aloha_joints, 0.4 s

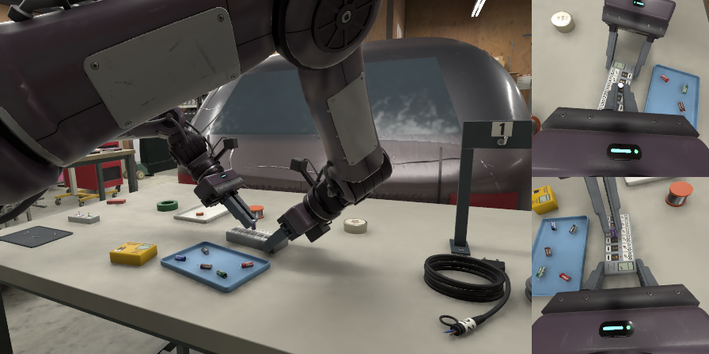R joints -51 135 7 82 22 51 -89, 585 -283 19, 19 72 -67, 97 -25 0, 55. L joints 89 -10 -79 35 -64 22 46, 593 -217 54, -4 -70 -71, -100 6 0, 9. Torso joints 598. Camera -19 -510 275, 91 37 -19, 37 -93 -3
[1.548, -0.181, -1.379, 0.612, -1.122, 0.392, 0.803, 0.08, -0.894, 2.360, 0.126, 1.439, 0.389, 0.891, -1.550, 0.50, 0.598]

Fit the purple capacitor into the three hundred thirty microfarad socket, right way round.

[1.540, -0.184, -1.387, 0.609, -1.117, 0.387, 0.799, 0.00, -0.899, 2.360, 0.129, 1.435, 0.389, 0.893, -1.548, 0.41, 0.598]
